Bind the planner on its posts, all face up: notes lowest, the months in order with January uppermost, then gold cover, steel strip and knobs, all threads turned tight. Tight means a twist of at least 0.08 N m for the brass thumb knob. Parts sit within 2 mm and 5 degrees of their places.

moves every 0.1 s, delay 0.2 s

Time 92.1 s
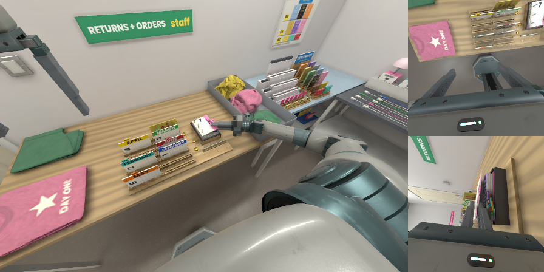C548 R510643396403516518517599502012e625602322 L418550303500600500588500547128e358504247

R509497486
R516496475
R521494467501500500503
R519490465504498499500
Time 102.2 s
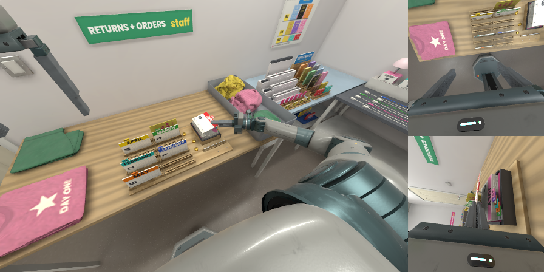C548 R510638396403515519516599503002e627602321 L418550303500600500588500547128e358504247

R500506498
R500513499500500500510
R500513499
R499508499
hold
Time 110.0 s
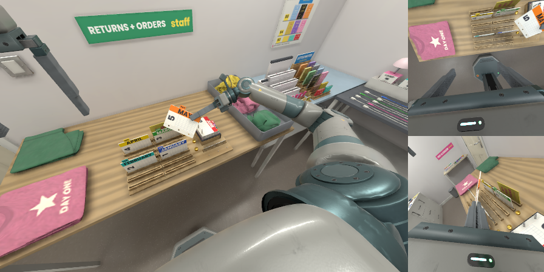C548 R486604369412540474506563578002e614588341 L418550303500600500588500547128e358504247

R519518521482516505500
R518519520482516505500
R518519520482517505500
R518520520482517505500
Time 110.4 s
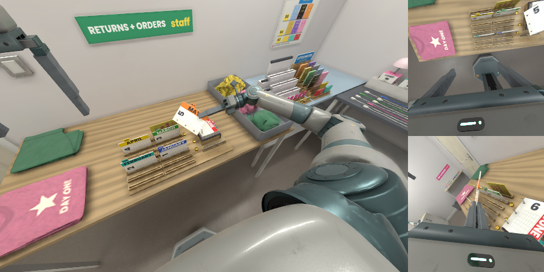C548 R494610378406531483515577562002e621589335 L418550303500600500588500547128e358504247

R518519520482517506500
R519520520482516506500
R519520520482516506500
R519520521481516505500
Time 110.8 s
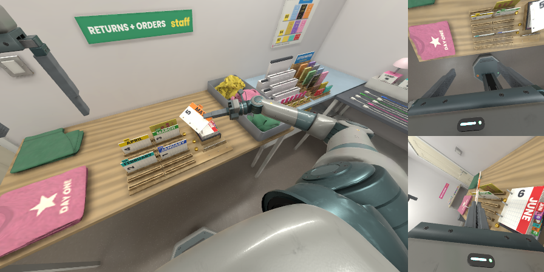C548 R499616385403523495519589541002e625591329 L418550303500600500588500547128e358504247

R519520520481517505500
R518520520482516505500
R517521517484515505500
R512521513489510504500
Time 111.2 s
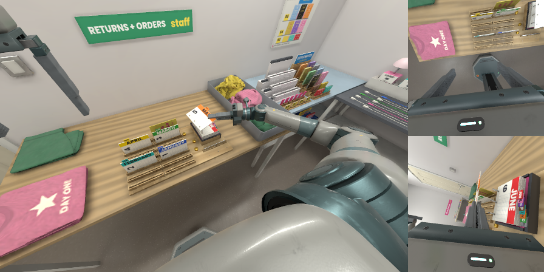C548 R506623392402518509519597518002e628594325 L418550303500600500588500547128e358504247

R507521507493507502500
R503517503
R501513500
R500507499
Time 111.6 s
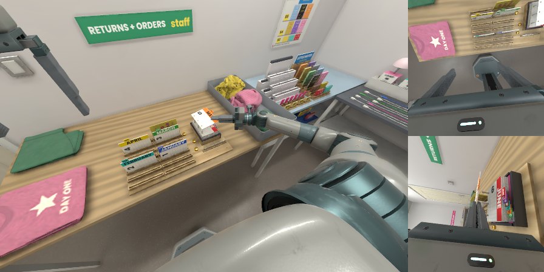C548 R509630396403515518516599503002e628598321 L418550303500600500588500547128e358504247

hold
hold
hold
hold
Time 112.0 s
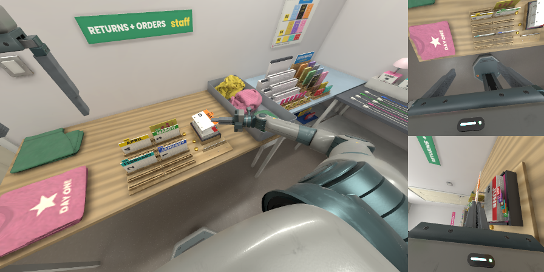C548 R510633396403516519516599503002e628600320 L418550303500600500588500547128e358504247

R500499499
hold
R500501499500499501500
R500503499
R500507499
R500510499500500500500
R500512499
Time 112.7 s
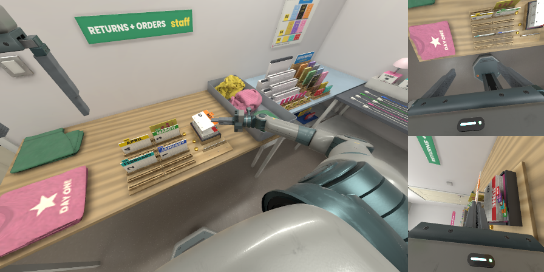C548 R510634396403515518516599503002e627601321 L418550303500600500588500547128e358504247

R499511498
hold
hold
R500500499
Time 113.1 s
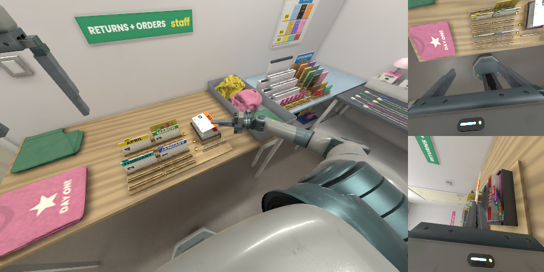C548 R510637397403515518516599503002e626603320 L418550303500600500588500547128e358504247

hold
hold
hold
R500504498
R500509498500500500510
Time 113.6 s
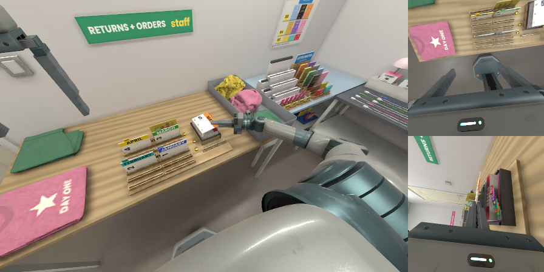C548 R510639397403515518516599503002e625604320 L418550303500600500588500547128e358504247

R500510498
hold
hold
R500499498
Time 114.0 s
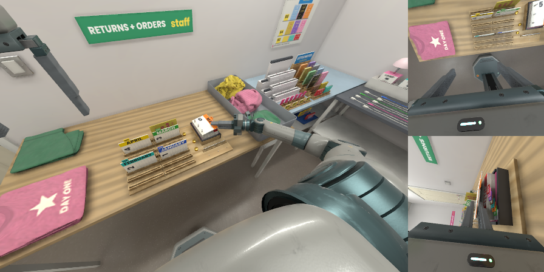C548 R510641396403515518516599502012e625606320 L418550303500600500588500547128e358504247

R503498493
R508497486
R515496476e518487486
R520494468
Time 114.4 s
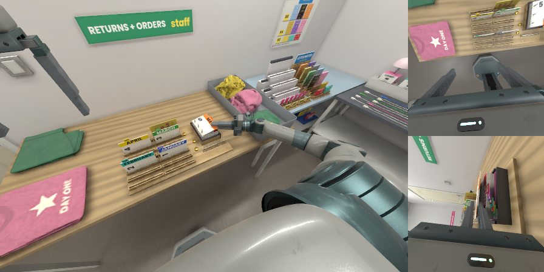C548 R510641396403515518516599502012e625606319 L418550303500600500588500547128e358504247

R520491467503498499500
R515488469506495498506
R506482477511490497500
R499479483514487496506
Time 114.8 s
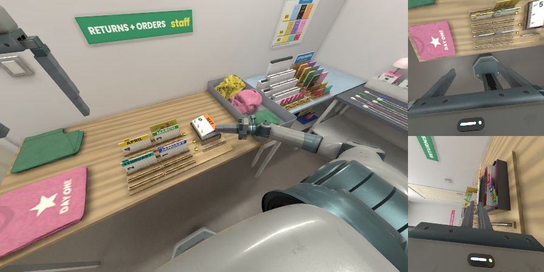C548 R516640387403516518517599504012e632601314 L418550303500600500588500547128e358504247

R493476488517484495500
R490475490518484495500
R484476491519483495500
R476479490518484495500
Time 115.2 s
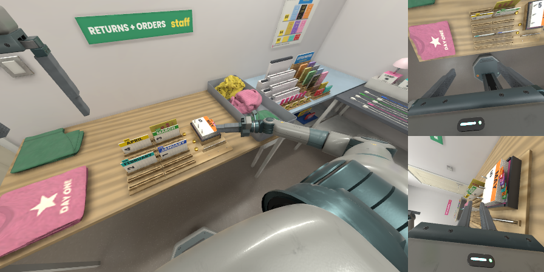C548 R516634382402518507519596521023e634595314 L418550303500600500588500547128e358504247

R460483490518484495500
R445488490517484495503
R434491490517484495500
R429492491517485494500
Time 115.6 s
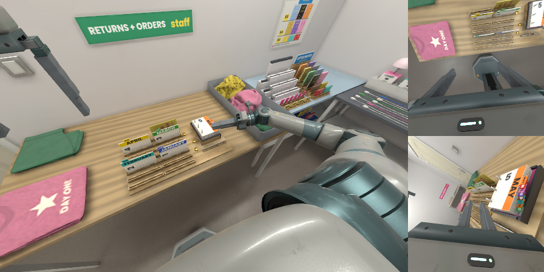C548 R507628379403524493518588543023e631594321 L418550303500600500588500547128e358504247

R428492491518485494500
R428492491518486495500
R428492491518485495500
R428492491517485495500
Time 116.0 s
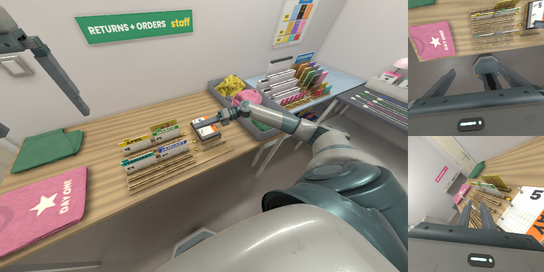C548 R485626376407531482514577562026e616600333 L418550303500600500588500547128e358504247

R428492491517485495500
R430493492517486495500
R434495492518486495500
R440497493518485494500
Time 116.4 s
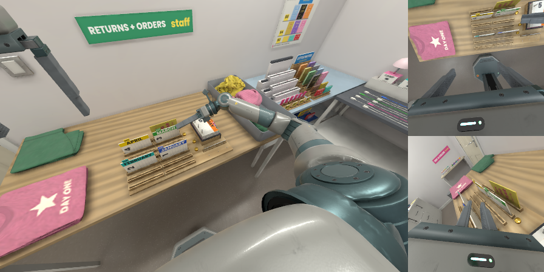C548 R462624374413540473505563577026e596603346 L418550303500600500588500547128e358504247

R450500493519485494500
R459502494519484494500
R466504495519484495500
R469505496519484495500
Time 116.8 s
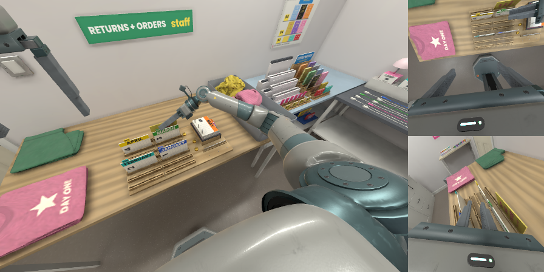C548 R442623371421553468493544589026e571600356 L418550303500600500588500547128e359504246

R470506496519484495500
R470505496519484494500
R470505497519484494500
R470505497519484494500
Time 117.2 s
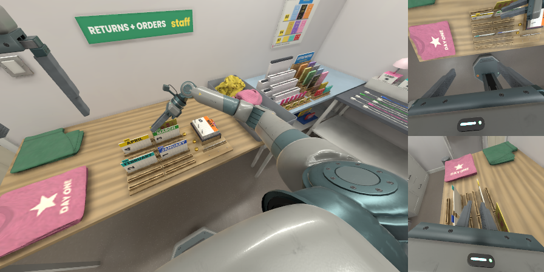C548 R432625370431564466478526594026e556596360 L418550303500600500588500547128e359504246

R470506498519484495500
R470507497518485495500
R472515496515488496500
R476525494511491497500
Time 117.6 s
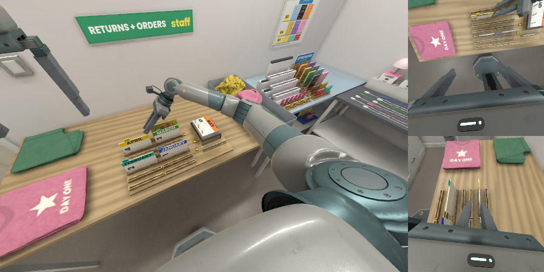C548 R423627370439573468464510593026e545592362 L418550303500600500588500547128e359504246

R483536495506495498500
R490539496
R496533498
R499522498
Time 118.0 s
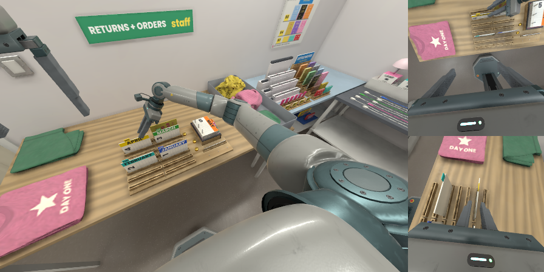C548 R415637369445579471455501589026e533592361 L418550303500600500588500547128e359504247

R501510499
hold
hold
R501499499500500500474
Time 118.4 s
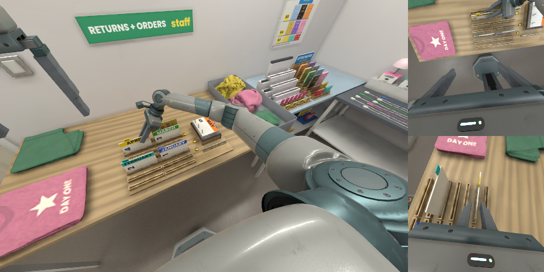C548 R415643368445579472455501589026e532594359 L418550302500600500588500547128e359504246

hold
hold
hold
hold
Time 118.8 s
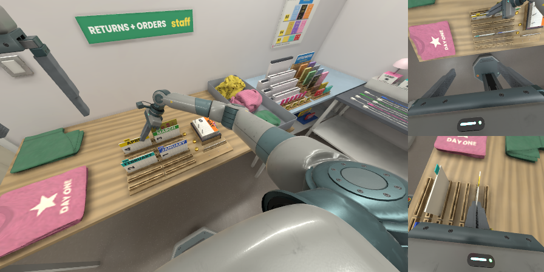C548 R415643369445579472455500589002e532594359 L418550302500600500588500547128e359504246

hold
R501492498
R501483498
R501465498
R502449498
R502437498498501500500
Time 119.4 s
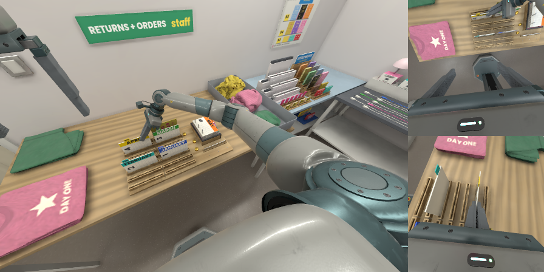C548 R415642368445579472455500589002e532594359 L418550302500600500588500547128e359504246

R502433499496503501500
R503436500492507503500
R506442500488511504500
R510449501484514505500
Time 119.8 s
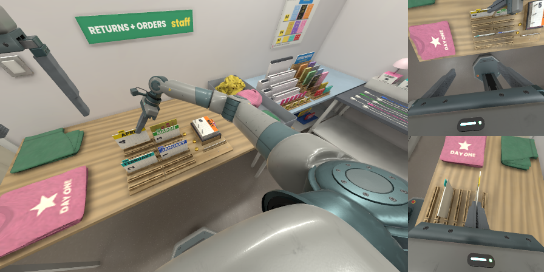C548 R415625368445578471456502590002e532585363 L418550302500600500588500547128e359504246

R516455502482515505500
R530467506482515505500
R545480510483515505500
R558491514484514505500
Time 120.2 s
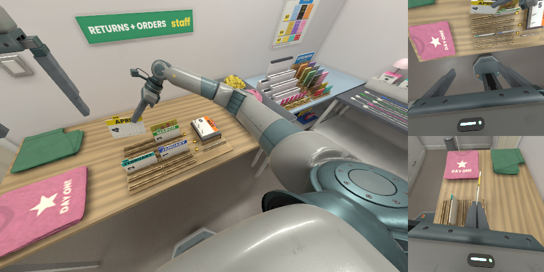C548 R417608369438571468468514594002e538581365 L418550303500600500588500547128e359504246

R566497515484514506500
R569499516484514506500
R570501516484514505500
R569501516483513505500
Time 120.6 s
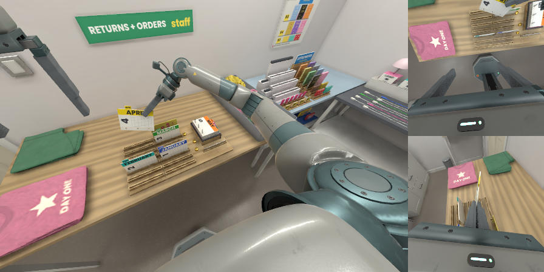C548 R433603373428561467482530594002e557586364 L418550302500600500588500547128e359504246

R569501516483513505500
R569501516484513505500
R569501517484514504500
R565502516484514504500
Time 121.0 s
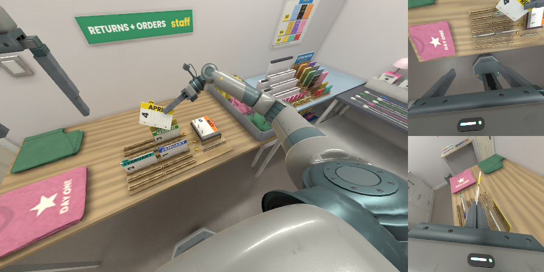C548 R455603378420551468495546589002e580591358 L418550303500600500588500547128e358504246

R560504515483514505500
R548509512483515505500
R538513510483516505500
R529517509482516505500
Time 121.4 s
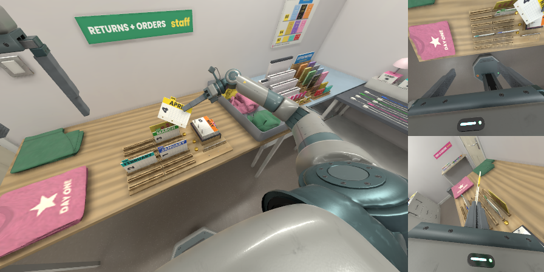C548 R476604384413542473505561579002e600592349 L418550303500600500588500547128e358504246

R526518508482516505500
R524519508482516506500
R524519508482516506500
R524519508482516506500
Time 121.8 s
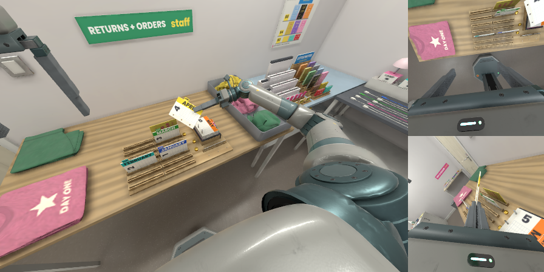C548 R488609388407532482514576563002e611594341 L418550303500600500588500547128e358504247

R525519508481516505500
R525520508482517505500
R525520508482517505500
R525520509482517505500
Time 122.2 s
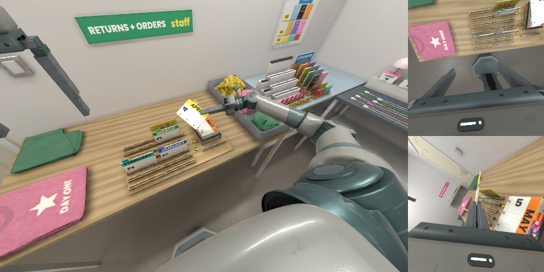C548 R496616391403523493518588543002e619596333 L418550303500600500588500547128e358504247

R525520508482516506500
R524521508482515505500
R522521507484514505500
R517520505488510503500
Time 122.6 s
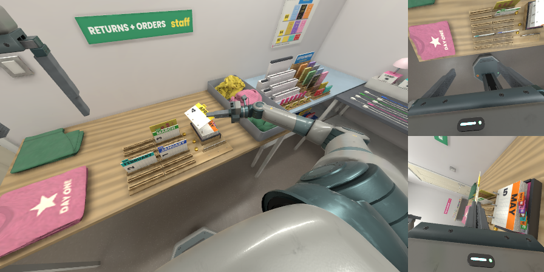C548 R504622394402518507519596521002e625597326 L418550303500600500588500547128e358504247

R510520502493507502500
R504517501
R501514500
R500508499
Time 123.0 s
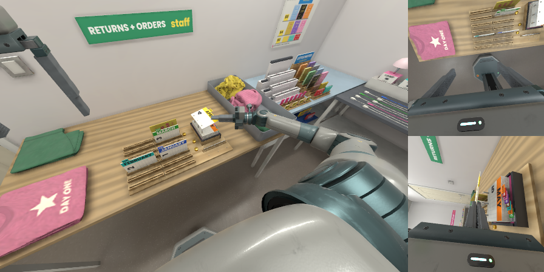C548 R510629396403516517516599503002e628599321 L418550303500600500588500547128e358504247

hold
hold
hold
hold
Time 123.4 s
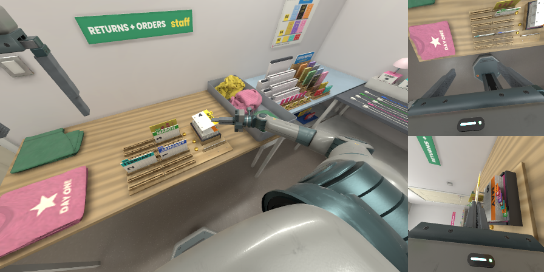C548 R510633397403516519516599502002e627601320 L418550303500600500588500547128e358504247

R499500499
R499505499
R499510498
R500513498
R500513498
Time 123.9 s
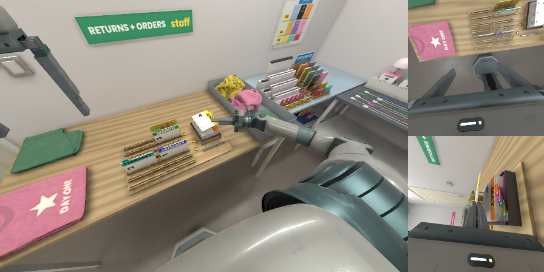C548 R510634397403516519516599502002e627602320 L418550303500600500588500547128e358504247

R500509499
hold
hold
hold
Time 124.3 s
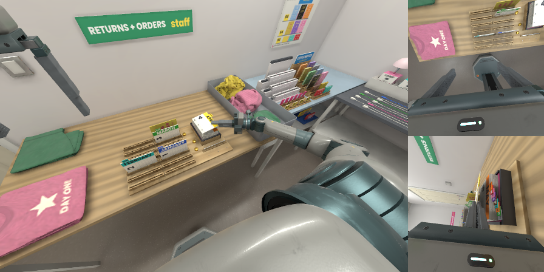C548 R510638397403515519516599502002e626605319 L418550303500600500588500547128e358504247

hold
R500502499
R500506499500500500510
R499507498
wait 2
